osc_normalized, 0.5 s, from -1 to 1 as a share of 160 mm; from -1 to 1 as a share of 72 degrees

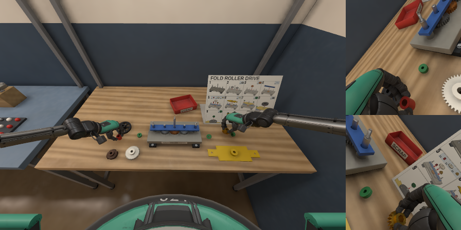R 461 -304 68, -1 -1 -100, 88 47 -1, 15, tips 16 31 124, 24 61 126, 6 62 125, -10 42 56, -22 42 51. L 416 294 63, 0 1 -100, -88 48 0, 15, tips 15 -31 124, 24 -62 125, 6 -61 125, -10 -42 56, -22 -42 51. Base. Head 0 47. Camera 90 0 605, 66 0 -75, 0 -100 0

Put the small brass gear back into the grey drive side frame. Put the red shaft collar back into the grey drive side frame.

[-0.061, 0.083, 0.450, 0.000, 0.000, 0.000, 0.99, 0.000, 0.000, 0.000, 0.000, 0.000, 0.000, 0.000, 0.000, 0.000, 0.000, 0.000, 0.000, 0.000, 0.000, 0.000, 0.068, -0.340, 0.308, 0.000, 0.000, 0.000, 0.98, 0.000, 0.000, 0.000, 0.000, 0.000, 0.000, 0.000, 0.000, 0.000, 0.002, -0.010, -0.005, 0.000, 0.000, 0.000, 0.000, 0.000, 0.000, 0.000, 0.000]
